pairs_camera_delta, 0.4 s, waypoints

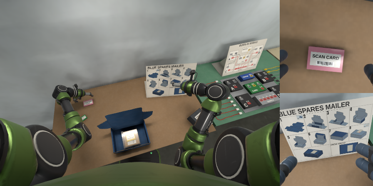R 254 -62 691, 0 -26 97, 100 -1 0, 85, tips 0 -52 146, 12 50 147, -12 50 146. L -469 41 962, -10 29 95, 94 -29 19, 111, tips 0 65 145, 12 -63 146, -12 -64 147. Base. Head 0 60. Camera 1770, 0 -50 -87

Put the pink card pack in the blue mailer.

R: position x=+0 y=+0 z=+0 rotation rx=+0.1 ry=+0.0 rz=+0.0 grip=+1 thumb thumb_x=+0 thumb_y=+0 thumb_z=+0 index index_x=+0 index_y=+0 index_z=+0 middle middle_x=+0 middle_y=+0 middle_z=+0 | L: position x=-4 y=+45 z=+69 rotation rx=-11.2 ry=+3.8 rz=-1.6 grip=+1 thumb thumb_x=+0 thumb_y=+0 thumb_z=+0 index index_x=+0 index_y=+0 index_z=+0 middle middle_x=+0 middle_y=+0 middle_z=+0
